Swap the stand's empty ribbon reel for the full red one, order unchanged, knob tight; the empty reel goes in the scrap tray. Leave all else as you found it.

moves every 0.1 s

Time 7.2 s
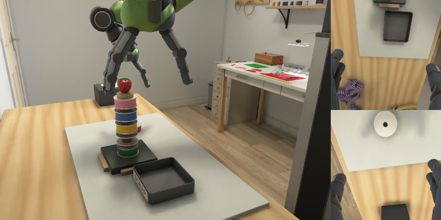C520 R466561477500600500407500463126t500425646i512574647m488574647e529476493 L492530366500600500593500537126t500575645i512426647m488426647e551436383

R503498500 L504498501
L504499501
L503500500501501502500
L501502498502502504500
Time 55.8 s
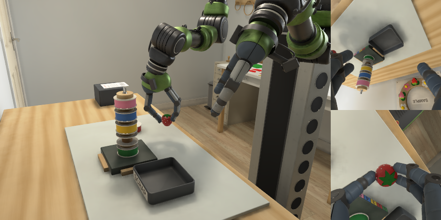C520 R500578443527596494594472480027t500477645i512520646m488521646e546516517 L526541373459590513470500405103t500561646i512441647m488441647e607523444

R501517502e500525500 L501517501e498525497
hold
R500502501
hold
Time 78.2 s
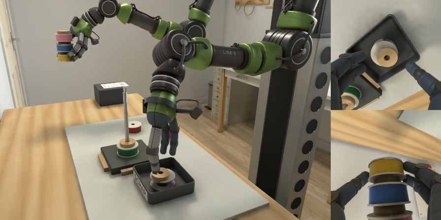C520 R412536490461573444582500443050t500467645i512534647m488534647e527521536 L497576380500600499467499406064t500541646i512460646m488461647e582524434

hold
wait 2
Lm500499500
Lt500505501i500495501m500494501
Lt500516502i500485502m500484502
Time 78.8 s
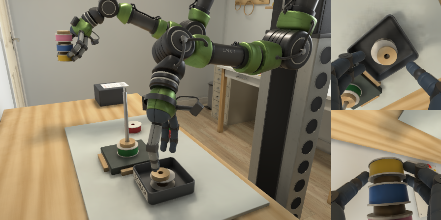C520 R412536490461573444582500443050t500467645i512534647m488534647e527521536 L497575380500600500467500406069t500544646i512458647m488457647e582524434

Lt500527501i500473501m500478501
Lt500527499i500472499m500472499
Lt500517498
Lt500510498i500490498m500487498
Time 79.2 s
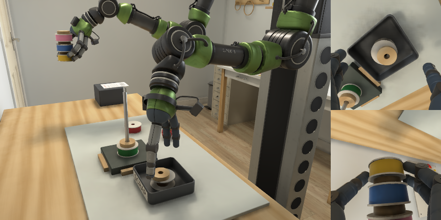C520 R412536490461573444582500443050t500467645i512534647m488534647e527521536 L497575380500600500467500406125t500571646i512429647m488429647e582524434

hold
hold
L501500500t500496500i500504500m500504500
L501501500t500488500i500512500m500512500
L500503499i500512500
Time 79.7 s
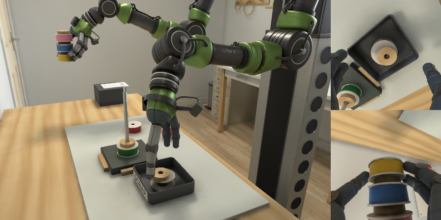C520 R412536490461573444582500443050t500467645i512534647m488534647e527521536 L497575380500600500467500406116t500567646i512435647m488434647e582524434

L500504499t500490499i500511499m500510499
L499505499t500490499i500511499m500510499
L499506499t500489500i500512500m500511500
L499507498t500488500i500513500m500512500
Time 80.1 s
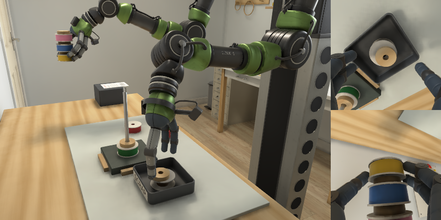C520 R412536490461573444582500443050t500467645i512534647m488534647e527521536 L497577379500600500467500406090t500555645i512448646m488447647e581524433

L500507498t500488499i500513496m500513499
L500508499t500488495i500512492m500512495
L501509500t500488489i500513485m500512489
L501509500t500487485i500512487m500512485
